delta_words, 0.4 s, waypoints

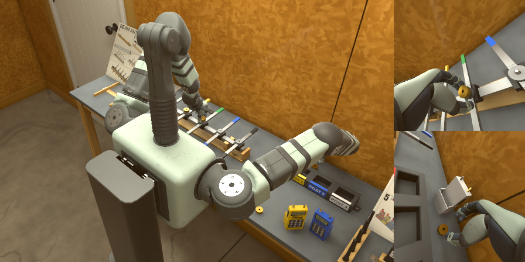R 458 967 968, -10 99 1, 5 -1 100, 35, tips 12 15 104, 20 63 105, 6 63 105, -9 34 55. L 6 939 1187, -1 100 0, -32 0 -95, 36, tips 13 -15 105, 20 -64 106, 5 -64 105, -9 -34 55. Base. Camera 1031, -1 65 76, 100 2 0

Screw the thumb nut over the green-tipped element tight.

R right 0 close 1t500500500i500500500m500500500r500500500 L right 2 away 1 tipaway 1 ccw 47 close 1t500500500i500499500m500500500r500500500 B500500500
